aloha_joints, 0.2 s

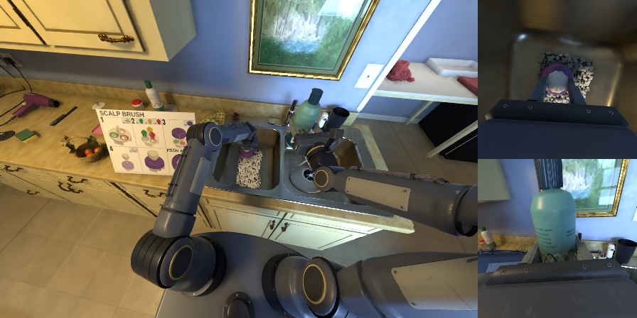R joints 5 8 16 135 -6 -47 162, 504 -126 1224, 96 29 0, 29 -96 0, 60. L joints -8 78 5 52 -44 42 -140, 696 75 834, 32 3 -95, 8 -100 0, 40. Torso joints 580. Base. Head 10 53. Camera 46 12 1586, 59 10 -80, 17 -99 0
[-0.131, 1.355, 0.084, 0.903, -0.760, 0.738, -2.446, 0.37, 0.085, 0.144, 0.286, 2.363, -0.101, -0.829, 2.828, 0.55, 0.580, 0.000, 0.000, 0.000, 0.173, 0.923]

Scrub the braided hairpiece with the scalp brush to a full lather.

[-0.125, 1.383, 0.097, 0.838, -0.748, 0.773, -2.470, 0.28, 0.085, 0.143, 0.286, 2.363, -0.101, -0.829, 2.828, 0.46, 0.580, 0.000, 0.000, 0.000, 0.174, 0.922]
